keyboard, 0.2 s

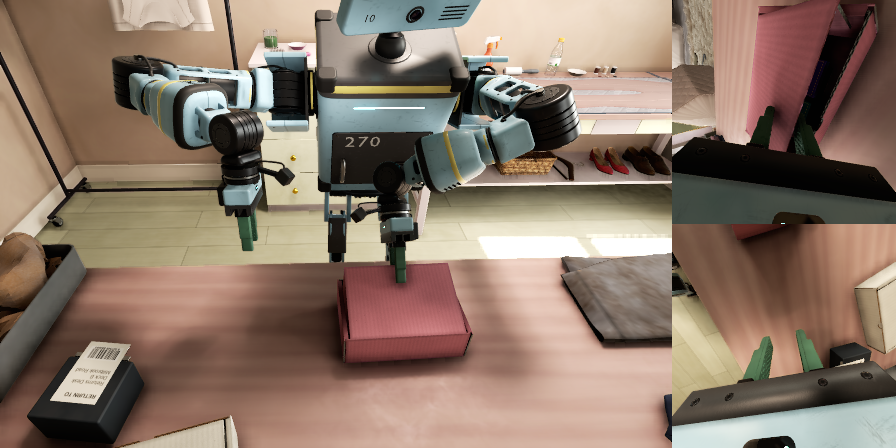R -162 482 576, 3 97 -23, 0 -23 -97, 34. L 140 578 574, 6 74 -67, -7 67 74, 28. Base. Camera 687, 1 61 79, 100 -1 0

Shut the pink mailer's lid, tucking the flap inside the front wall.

R> a5 r1 i1 q4 j1 L> x3
